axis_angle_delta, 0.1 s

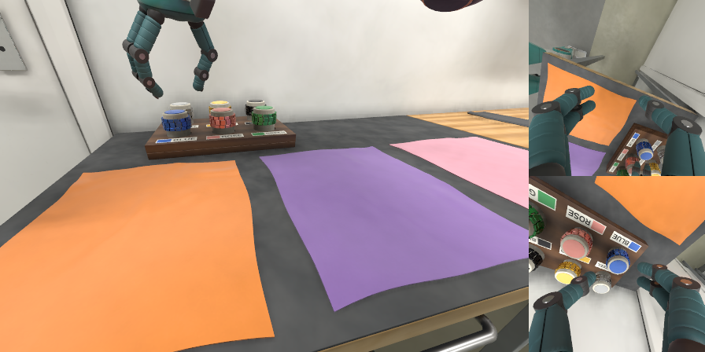R 577 22 915, 26 18 -95, -52 85 1, 58, tips 0 -38 146, 12 36 146, -12 36 147. L 431 208 931, 0 0 -100, 94 33 0, 61, tips 0 40 145, 12 -39 147, -12 -38 147. Base. Head -14 29. Camera 185 -23 945, 85 -22 -48, -25 -97 0

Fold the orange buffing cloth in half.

right position: -1.4 -1.5 0.7; rotation: -0.25 -0.15 0.96 7.3; gripper: 5.8; thumb: 0.0 0.0 0.0; index: 0.0 0.0 0.0; middle: 0.0 0.1 0.0
left position: 0.0 0.0 0.0; gripper: 6.2; thumb: 0.0 0.1 0.0; index: 0.0 0.0 0.0; middle: 0.0 -0.1 0.0
base: 0.0 0.0 0.0
head: -0.1 0.0
